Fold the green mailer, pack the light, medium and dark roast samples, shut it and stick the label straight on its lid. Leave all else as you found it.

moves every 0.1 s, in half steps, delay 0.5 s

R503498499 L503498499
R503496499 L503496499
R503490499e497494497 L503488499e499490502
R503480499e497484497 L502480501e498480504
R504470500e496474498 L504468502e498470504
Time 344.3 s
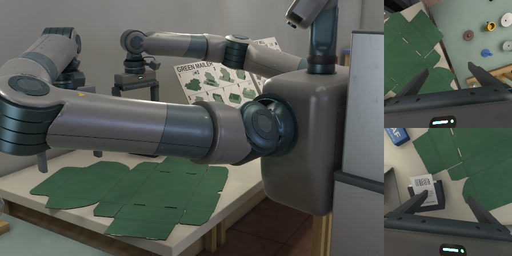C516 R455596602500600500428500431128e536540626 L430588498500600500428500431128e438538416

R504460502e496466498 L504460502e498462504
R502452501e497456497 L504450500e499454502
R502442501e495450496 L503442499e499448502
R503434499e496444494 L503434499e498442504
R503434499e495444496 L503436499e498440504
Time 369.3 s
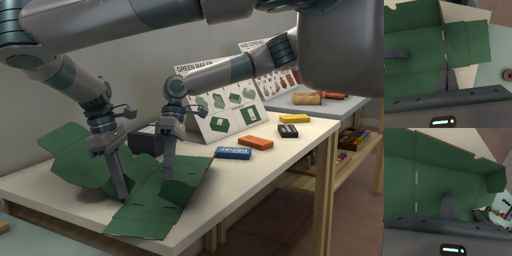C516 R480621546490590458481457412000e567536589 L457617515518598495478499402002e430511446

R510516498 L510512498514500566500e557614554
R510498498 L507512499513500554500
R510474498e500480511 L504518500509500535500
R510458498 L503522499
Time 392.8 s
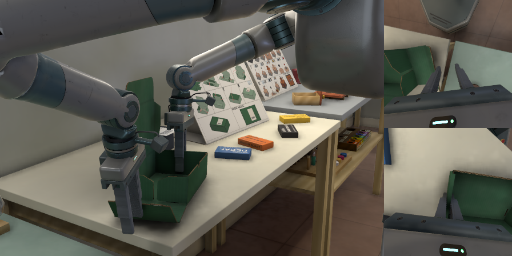C516 R489619564497599490477489403009e567521596 L467613472504598519478519404045e431506392

R501506483508500497500 L522470578
R500506485505500498500 L524482583e480510592
R502506486503500499500 L524498583e482514597
R503506488503500499500 L523516576497500501500e486520599
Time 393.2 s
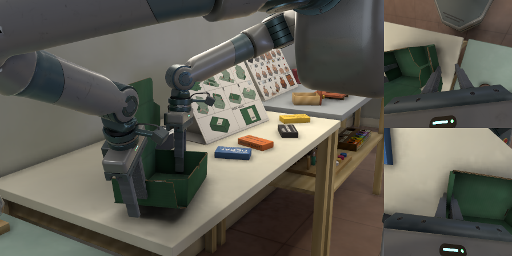C516 R489619565498600492477492403009e565520596 L469607480508594533479534408045e432504390

L519530570496500500500e491524597
L516540558490500502500
L510532535483500503500
L507530519473500507500
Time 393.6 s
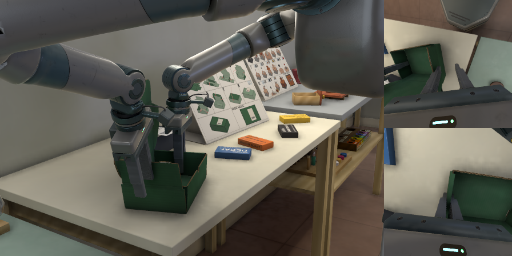C516 R489619564500600501477501403009e562520594 L472600494508593535478536409046e429505401

L506534507463500510500
L503536499456502511500
L500540491453502512500
L497542481453500512500
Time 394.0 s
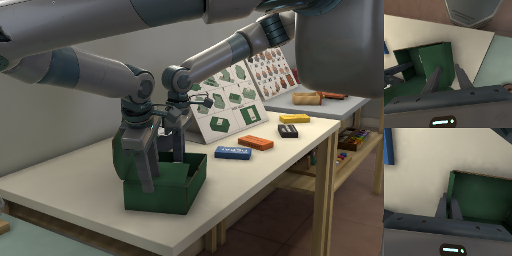C516 R489619562500600501477501403009e561520593 L475604505508594532479533408045e427508417

L496544474456500511500e526512604
L496532479468500508500
L498516486482500505500
hold
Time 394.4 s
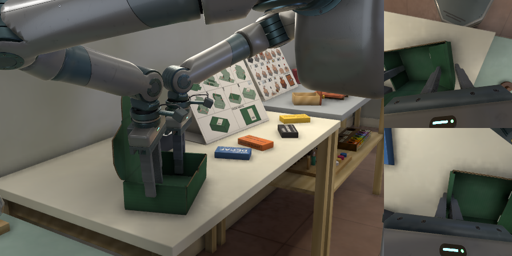C516 R489619562500600501477501403009e561520593 L475608507504598517478518404046e427509435

hold
R503506499
hold
L499504493499500502462
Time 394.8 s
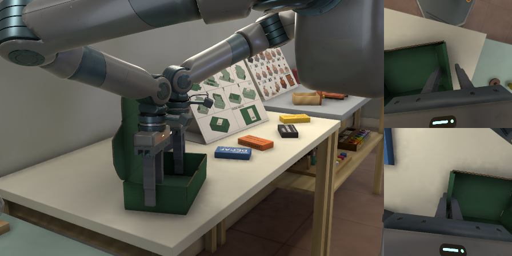C516 R489619562500600501477501403009e561520593 L475615505499600492477491403046e431510451

L499504493503500499500
L499504493510500498500
L500504491515500496500
L501506494514500498500
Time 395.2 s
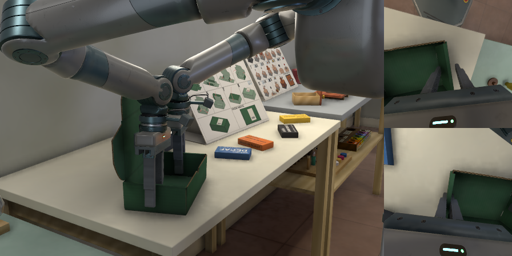C516 R489619562500600501477501403009e561520593 L475616505497599488477487403046e431510453

L501506494512500497500
L500508491503500499500
L500514491488500501496
L500522491483500503508
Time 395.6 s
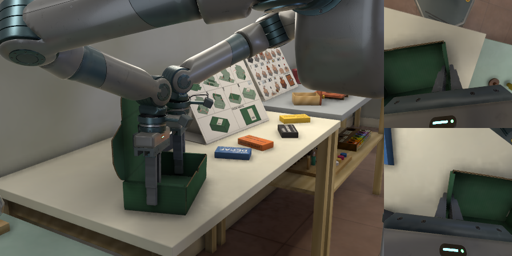C516 R489619562500600501477501403009e561520593 L475616505498600492477492403011e430510449

L500532491483502503500
L500540491
L500546491
L500540491
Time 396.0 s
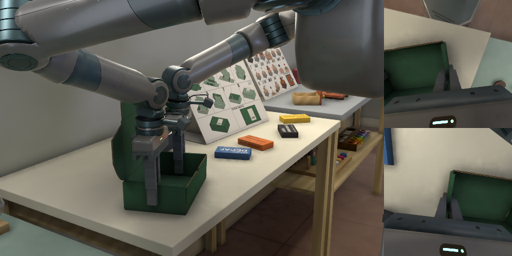C516 R489619562500600501477501403009e561520593 L475616505500600501477501403009e429511443

L500520491493500501500e506508516
L500506491495500502500e503500512
Le503500512
hold
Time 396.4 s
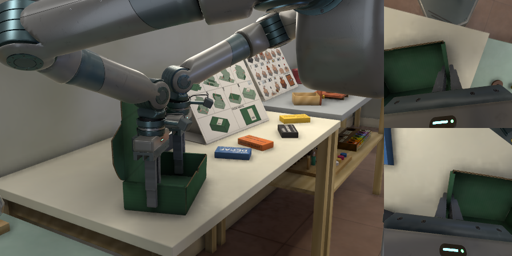C516 R489619562500600501477501403009e561520593 L475618505499600495477495403012e430512447

hold
R503482499501500498521 L501480494496500500520
R503456499500500500500 L502454496498500499500
R501420498e502450516 L502418501503502499500e485448489
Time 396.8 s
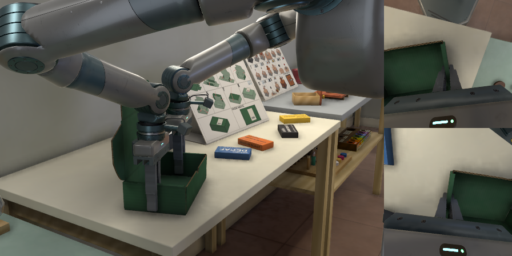C516 R489619562500600501477501403009e561520593 L475620505499600496477496403011e431513447

R504404502e504438521 L503400499507502499500
R507418514498500499500 L502414486
R510452526 L497448472504500500500
R508496526498500499500 L495492476
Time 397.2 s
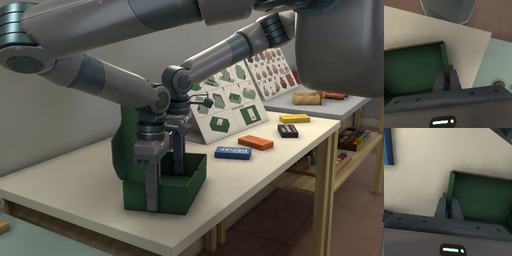C516 R489619562500600501477501403027e561520593 L475620504499600496477496403022e430513447

R504526515 L497524488
R503530503 L500530496
hold
hold
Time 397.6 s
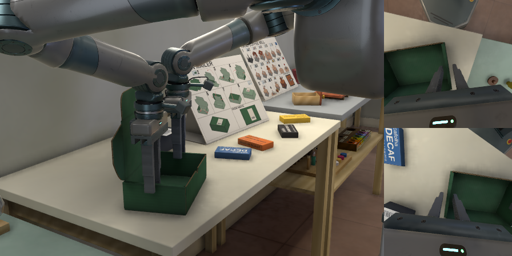C516 R489607562500600501477501403030e562511597 L474607504500600498476498403030e428504443

hold
hold
hold
hold
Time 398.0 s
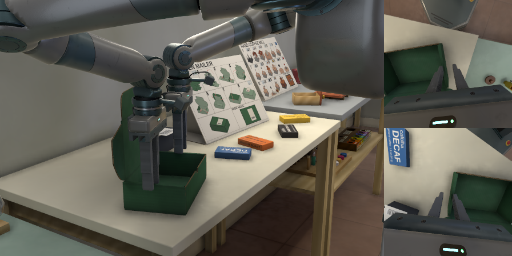C516 R490604566500600500477500403030e564510598 L474604501500600501476501403030e427503439

R503508503503500499539 L500510496
R503492503 L500494496
R502460495 L502466496
R503420499503498499500 L503436493e494458495
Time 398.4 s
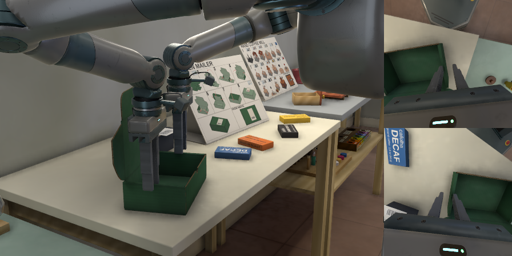C516 R490604566500600499477499403030e564511598 L474604501500600502476502403030e427504438

R519398511505484498500 L519424473e493452486
R538406528508466497500 L537436451500500500500e493464473
R555442549511448494500 L545462439e494484469
R564482562513436491500 L542482440
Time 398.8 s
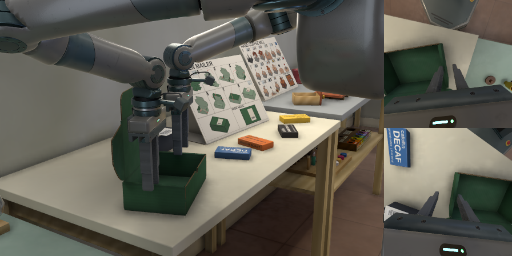C516 R490604567500600499477499403060e564511598 L474604501500600501476501403030e427504438

R567508570516430490500 L529494460
R569518571516428490500e543482522 L516498479
R568520572518428490500
R569520571518428490500
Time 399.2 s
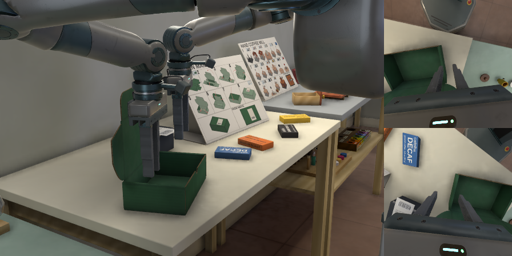C516 R492590568501600502486502401069e566501601 L476594498500600500476500403030e426497436

R570520569518426490500
R568518568518426490500
R567518570518426489500
R567520570518428489500e562482519
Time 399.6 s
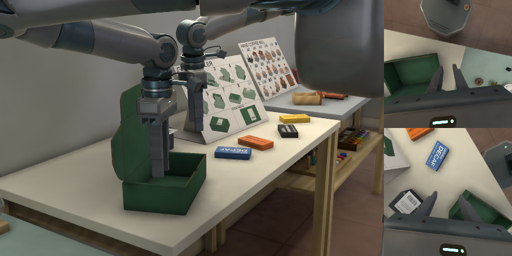C516 R501589578503599510520509402069e574497606 L481591490500600500477500403030e426497432

R567520570516428490500
R566518567516426490500
R564518566516426490500
R565518565518426490500e591502512 Le501500503
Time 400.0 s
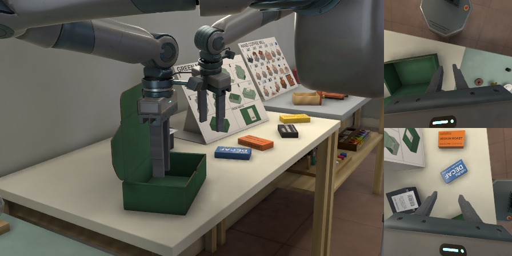C516 R513592590502598522560516422069e585494610 L481591490500600500477500403030e426497432

R564518566518428490500e601512510
R565520565518428490500e611522506 L501500498
R563520564518426490500e616520502
R563520564518426490500e618520496
